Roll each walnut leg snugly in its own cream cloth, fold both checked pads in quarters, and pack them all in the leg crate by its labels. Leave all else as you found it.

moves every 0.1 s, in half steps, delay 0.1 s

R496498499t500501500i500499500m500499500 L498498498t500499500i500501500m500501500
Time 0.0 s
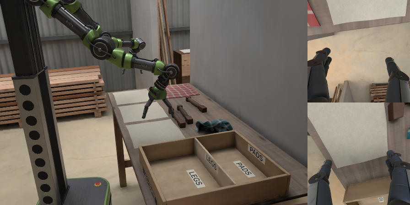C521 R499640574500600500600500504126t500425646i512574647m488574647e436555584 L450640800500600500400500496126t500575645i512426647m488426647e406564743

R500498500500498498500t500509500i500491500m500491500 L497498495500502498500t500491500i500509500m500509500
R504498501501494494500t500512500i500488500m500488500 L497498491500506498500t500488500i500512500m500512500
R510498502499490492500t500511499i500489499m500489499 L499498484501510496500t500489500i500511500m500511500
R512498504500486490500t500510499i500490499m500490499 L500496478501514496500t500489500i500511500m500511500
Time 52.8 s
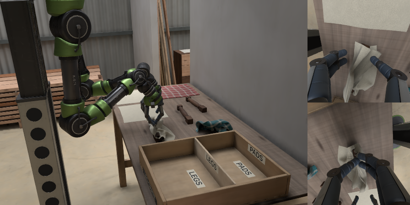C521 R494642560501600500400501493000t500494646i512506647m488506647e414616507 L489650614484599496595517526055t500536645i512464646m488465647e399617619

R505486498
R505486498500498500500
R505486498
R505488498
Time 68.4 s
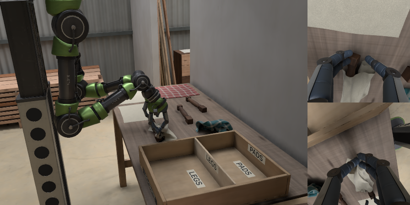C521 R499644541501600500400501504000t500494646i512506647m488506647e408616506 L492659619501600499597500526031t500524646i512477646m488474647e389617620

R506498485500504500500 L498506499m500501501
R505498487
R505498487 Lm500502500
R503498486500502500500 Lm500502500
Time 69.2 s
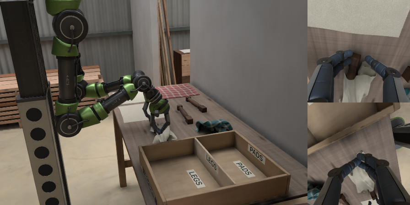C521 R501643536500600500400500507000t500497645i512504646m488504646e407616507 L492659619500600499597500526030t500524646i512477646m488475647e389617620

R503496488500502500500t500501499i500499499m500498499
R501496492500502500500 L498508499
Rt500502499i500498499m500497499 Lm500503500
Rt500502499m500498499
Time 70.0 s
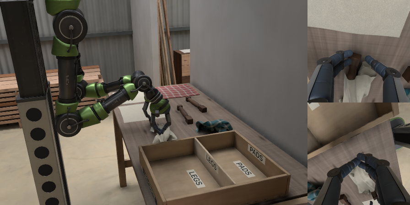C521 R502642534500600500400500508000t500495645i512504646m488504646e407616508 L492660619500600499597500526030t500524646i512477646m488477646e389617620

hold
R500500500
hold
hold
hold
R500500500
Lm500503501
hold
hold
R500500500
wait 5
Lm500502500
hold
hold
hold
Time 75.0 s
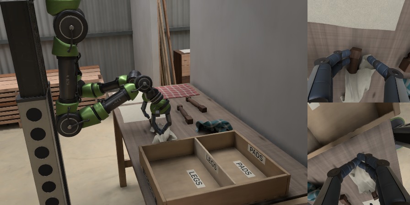C521 R502643534500600500400500508000t500495645i512504646m488504646e408616508 L491656614509600503597490523040t500529646i512472647m488472647e385616620

L495502464501508492500
L497508466501506492500
L500516470500506494500
L498524480500506494500
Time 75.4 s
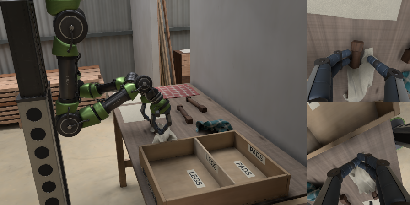C521 R502643534500600500400500508000t500495645i512504646m488504646e408616508 L491657608514599503597485518040t500529646i512472647m488472647e382616622

L497526486
L496528494
L497530497
L498528499
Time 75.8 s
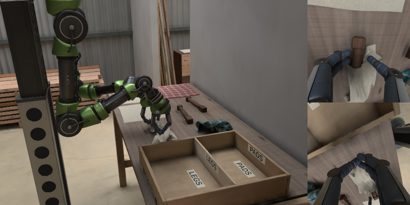C521 R502643534500600500400500508000t500495645i512504646m488504646e408616508 L491661606517598503597483516040t500529646i512472647m488472647e381616622

L498526499
L498520499
L498514499
L498508499
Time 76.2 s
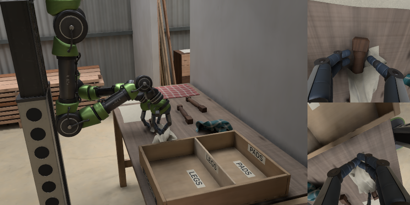C521 R502643534500600500400500508000t500495645i512504646m488504646e408616508 L491665605517598503597483516040t500529646i512472647m488472647e381616622

hold
hold
hold
Lm500500499
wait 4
Lm500500501
hold
hold
hold
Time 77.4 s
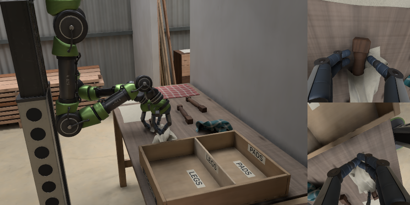C521 R502643534500600500400500508000t500495645i512504646m488504646e408616508 L491666605517598503597483516040t500529646i512472646m488472647e381616622

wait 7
Lm500500499
hold
hold
Lm500499500
hold
Lm500500501
hold
hold
hold
Lt500495500i500505500m500505500
hold
L499498502t500495500i500505500m500505500
Lt500495500i500505500m500505500
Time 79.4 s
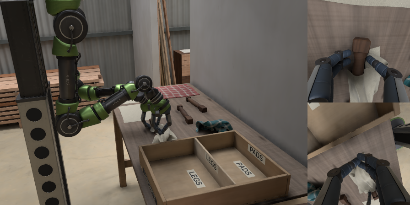C521 R502643534500600500400500508000t500495645i512504646m488504646e408616508 L491666605517598503597483516033t500526646i512475647m488475647e381616622

Lt500495500i500505500m500505500
L498496499t500499500i500505500m500505500
Lt500499500i500501500m500501500
Lt500490496i500507497m500508497
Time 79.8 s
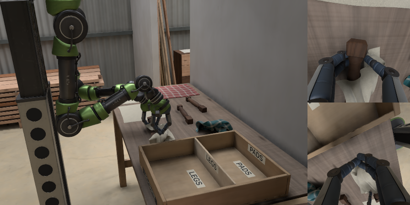C521 R502643534500600500400500508000t500495645i512504646m488504646e408616508 L491666606517598503597483516024t500521646i512481647m488480647e381616622

Lt500479491i500514494m500515494
Lt500474487i500519492m500521491
Lt500482491m500516494
Lt500490496i500510497m500511496
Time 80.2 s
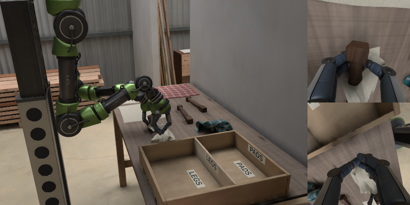C521 R502643534500600500400500508000t500495645i512504646m488504646e408616508 L491666606517598503597483516000t500504638i512493642m488492642e381616622

hold
Lt500492497i500508498m500509497
R497500501t500501500i500499500m500499500 Lt500491496i500509497m500510497
R495502507t500495500i500505500m500505500 Lt500490496m500510496
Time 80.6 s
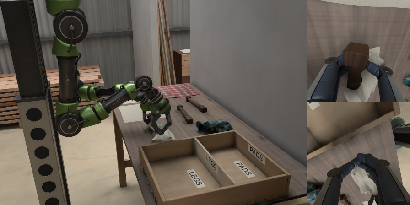C521 R502643534500600500400500508000t500495645i512504646m488504646e408616508 L491666606517598503597483516000t500501638i512496642m488496642e381616622

R494506515t500486500i500513500m500513500 Li500510496m500511495
R490512524500498500500t500482500i500518500m500517500 Lt500489495i500511496m500511495
R490518530500496500500m500514500 Lt500489494i500511495
R489522532t500492500 Lt500488494i500512495m500512495
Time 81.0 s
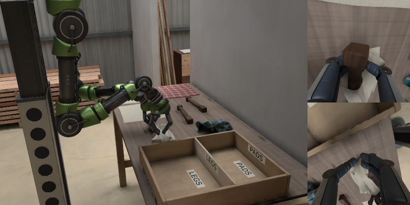C521 R501644536500600500400500508014t500484645i512515646m488515646e408616507 L491666606517598503597483516000t500500639i512496643m488496643e381616622

R491526533501496498500 Li500512494
R492528529501494498500 Lm500513494
R494530526501494498500 Lt500487493i500513494
R495532524500492500500
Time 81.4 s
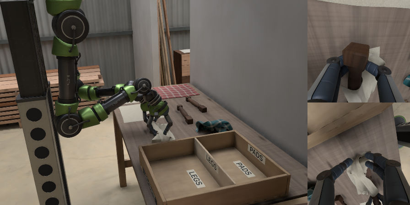C521 R500648541501600500400501506030t500476645i512523646m488522646e407615506 L491666606517598503597483516000t500500640i512497643m488497644e381616622

R496532520500492500500 Lm500514493
R496528516
R498522510500494500500
Lt500487492i500513493
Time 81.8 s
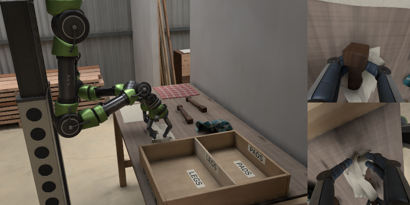C521 R500653545501600499400501501030t500476645i512523646m488523646e407615505 L491666606517598503597483516000t500500640i512497644m488497644e381616622

hold
R497500501
hold
hold
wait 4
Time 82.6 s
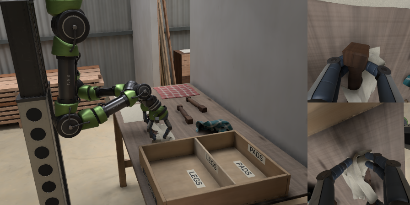C521 R499655546501600499400501500030t500476645i512523646m488523646e407615505 L491666606517598503597483516000t500500640i512497644m488497644e381616622

R496498498
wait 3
R497502503
R496504505500498500500
R494510510500496500500
R492514514
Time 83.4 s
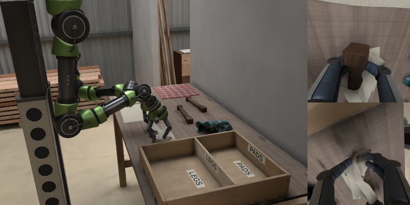C521 R499656546501600499400501499030t500476645i512523646m488523646e407615505 L491666606517598503597483516000t500500640i512497644m488497644e381616622

R491518516500494500500
R492520514500494500500
R494522510500494500500
R495522507501494498500
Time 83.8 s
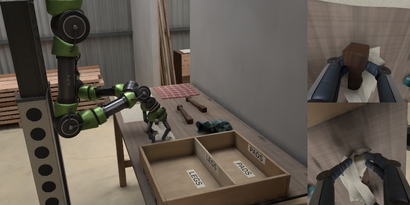C521 R498659549500600499400500496030t500476645i512523646m488523646e407615504 L491666606517598503597483516000t500500640i512497644m488497644e381616622

R496524505
R497526503502496501500
R497526501502496501500
R497524501500496500500
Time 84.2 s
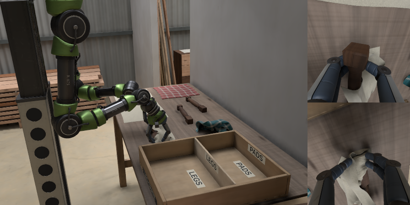C521 R498663549501600500400501493030t500476645i512523646m488523646e406615504 L491666606517598503597483516000t500500640i512497644m488497644e381616622

R498520499
R500514500
R498510499500498500500
hold
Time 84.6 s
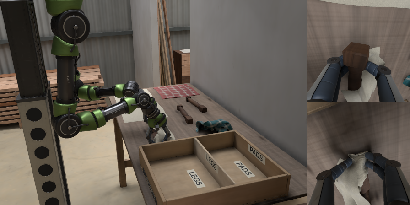C521 R498666549501600500400500492030t500476645i512523646m488523646e406615504 L491666606517598503597483516000t500500640i512497644m488497644e381616622

hold
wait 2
R498502499
R500506500
R498510499
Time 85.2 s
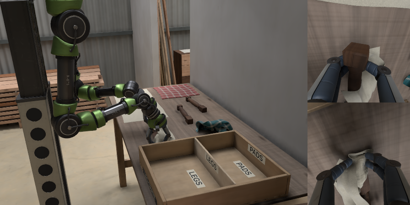C521 R498667549500600500400500491030t500476645i512523646m488523646e406615504 L491666606517598503597483516000t500500640i512497644m488497644e381616622

R498510499
R498512499
R498510499i500500501
hold
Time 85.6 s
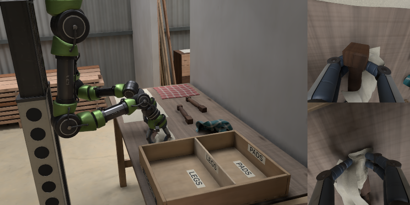C521 R498668550501600500400501491030t500476645i512523646m488523646e406615504 L491666606517598503597482516000t500500640i512497644m488497644e381616622

Rm500501501
R498508499
Ri500500502 L500498500
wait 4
L499500502
Rt500500501 L500500506
L498500510
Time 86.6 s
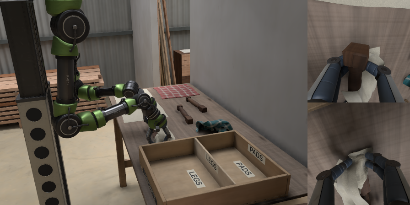C521 R498667550500600499400500491030t500476645i512523646m488523647e406615504 L491666606517598503597482516000t500500640i512497644m488497644e381616622

L499498513
L498498514
Rt500499500 L498498514m500514492
L498500514
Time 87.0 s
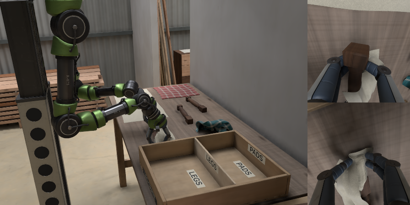C521 R498667550500600500400500491030t500476646i512523647m488523647e406615504 L491666607517598503597482516000t500500640i512497644m488497644e380616622

L498500514
Ri500501501 L498498514t500487493m500514493
R498510499 L497498514
L497498514
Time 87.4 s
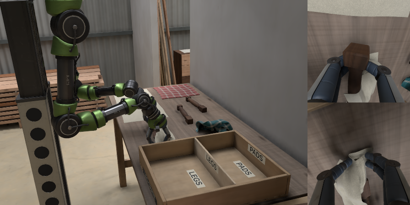C521 R498667550500600499400500491030t500476646i512523647m488523647e406615504 L491666610517598503597482516000t500499640i512497644m488497644e379616622

L496500516m500515492
L498500516t500486492
L498498516498502499500
Rt500499499 L498498514m500514493
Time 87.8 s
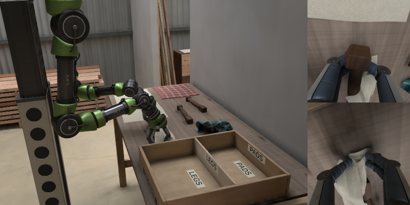C521 R498667550500600500400500491030t500476646i512523646m488523647e406615504 L490666612517598503597483516000t500499640i512497644m488497644e378616622

L498498514
L498498514500500500500i500514493
L498498516
Rt500501500i500502501 L498498516
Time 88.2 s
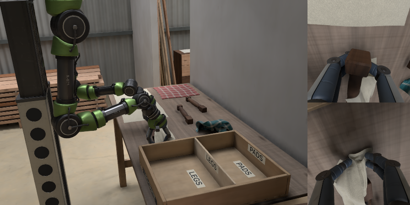C521 R498667550500600500400500491030t500475645i512522646m488523647e406615504 L490666615518598502597482515000t500499640i512497644m488497644e378616621

Rt500501501 L498498516
R497508497i500503502 L498498514
R497508497i500504502 L499500513
R497508497 L498500510
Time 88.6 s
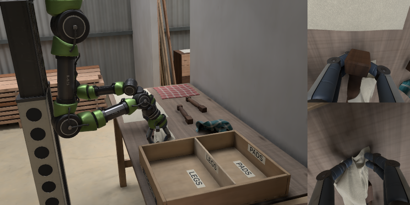C521 R498668550500600500400500491029t500476645i512521646m488523646e407615504 L490666617517598503597482515000t500499640i512497644m488497644e377616621

R497510497i500504501
hold
Ri500505501
Rt500499500
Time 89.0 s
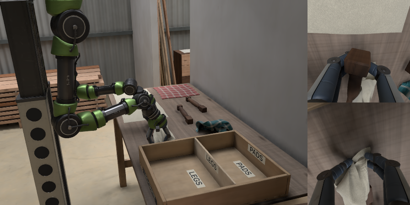C521 R498668550501600500400501491029t500476646i512522646m488523647e406615504 L489666618517598502597482515000t500499640i512497644m488497644e377615621

hold
hold
Ri500505502
hold
L501498498
hold
hold
Ri500506502
Rm500499500
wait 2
Rt500498500
Ri500507502
L498500504
L498500506
L496498509
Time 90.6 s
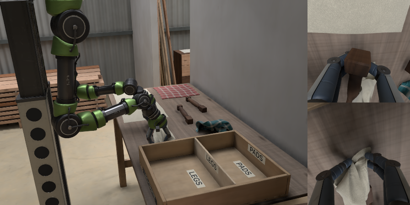C521 R498668550500600500400500491031t500475645i512522646m488523646e406615504 L490666618517598502597482515000t500499640i512497644m488497644e377616621

L497498512
Rt500501500 L497498514500502500500
L497500514
Ri500508502 L497498514
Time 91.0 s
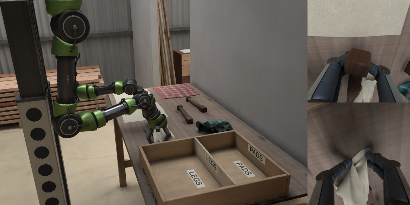C521 R498668550500600500400500491031t500475645i512522646m488523646e406615504 L489666620517598502597482515000t500499640i512497644m488497644e376615620

L495498513
Ri500508503 L495498513
Rm500499501 L494500515
L497500514500502500500
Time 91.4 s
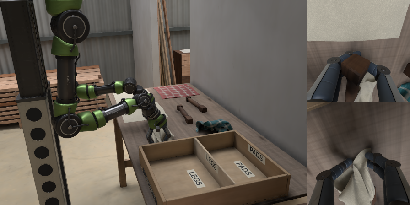C521 R498668550500600500400500491030t500476645i512523646m488523646e406615504 L489665622517598502597482515000t500499640i512497644m488497644e376615620

L497500514
L497498514
Ri500508502 L495498511
L496498509
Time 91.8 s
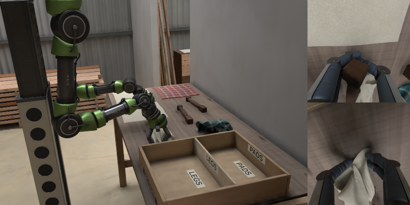C521 R498667550500600500400500491030t500476645i512523647m488523647e407615504 L488666625517598502598483514000t500499640i512497644m488497644e375615619

Rm500498500 L497500507
hold
hold
hold
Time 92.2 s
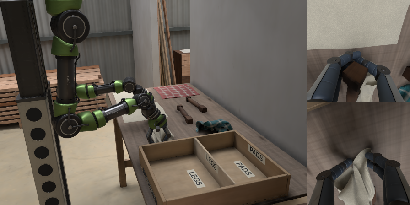C521 R498667550500600500400500491030t500476645i512523647m488523647e407615504 L488666626517598502598482514000t500499640i512497644m488497644e375615619

hold
Rm500498499 Lt500497497i500503497m500504497
L501498498501500503500t500519504i500484502m500484502
L502498496t500531505i500473502m500477502
R497508497 L502498496500498504500t500530505i500476503m500472502
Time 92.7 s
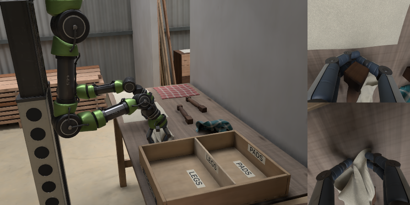C521 R498668550500600500400500491030t500476645i512523646m488522646e407615504 L488665626517599502598483514000t500508642i512490645m488491645e375615619

Rm500499500 L500498496500498504500t500521502i500481501m500480501
Ri500508502 L499498497500500504500
R495510496 L499498497500500504500
L502498496498500504500
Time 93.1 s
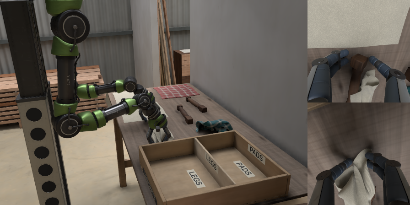C521 R498668550500600500400500491030t500476645i512523646m488523646e407615504 L488665626514599502598486514050t500534646i512467647m488467646e376615619

L502498496498500504500
Rm500500501 L502498496500500506500
Rm500500501
Rm500501500 L500500496500500504500
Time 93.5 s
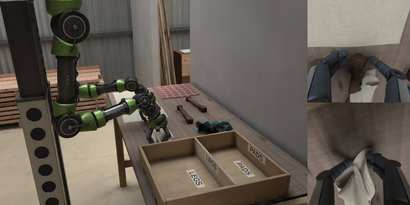C521 R498668550500600500400500491030t500476645i512523646m488522647e406615504 L488665626511599502598488514052t500535646i512466647m488466646e378616619

L499500497500500504500
hold
L499498497499500502500
L499498497499500502500
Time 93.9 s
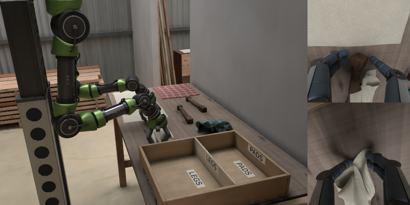C521 R498668550500600500400500491030t500476645i512523646m488523646e406615504 L488665625509600502599491514052t500535646i512466647m488466646e379616619

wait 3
Ri500507503
Rm500501501
hold
hold
L500498494t500497500i500502500m500502500
